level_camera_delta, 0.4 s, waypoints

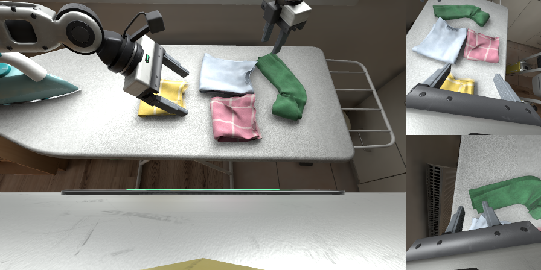R 192 390 457, 0 100 -1, 44 -1 -90, 42. L -47 359 270, 67 74 0, 1 0 -100, 98. Base. Head 0 66. Camera 1324, 0 91 41, 100 0 0

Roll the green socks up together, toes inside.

R499528498494496497495 L500500500 B500500500
